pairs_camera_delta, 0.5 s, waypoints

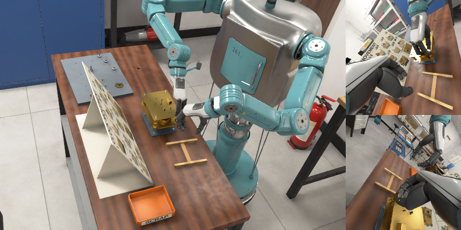R 22 -17 1379, -12 75 65, 7 66 -75, 9, tips 15 35 123, 24 60 125, 5 59 124. L 62 47 1229, -12 72 68, 92 35 -21, 33, tips 16 -23 124, 21 -71 126, 4 -71 126. Base. Camera 1892, 12 -72 -68

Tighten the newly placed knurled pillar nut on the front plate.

R: position x=+1 y=+1 z=-1 rotation rx=-6.8 ry=+37.9 rz=+35.5 grip=-9 thumb thumb_x=+2 thumb_y=+13 thumb_z=-5 index index_x=-2 index_y=-8 index_z=-3 middle middle_x=+0 middle_y=-6 middle_z=-3 | L: position x=+0 y=+0 z=+0 grip=+1 thumb thumb_x=+0 thumb_y=+1 thumb_z=+0 index index_x=+0 index_y=+0 index_z=+0 middle middle_x=+0 middle_y=+0 middle_z=+0 | base forward=+0 left=+0 turn_left=+0.0
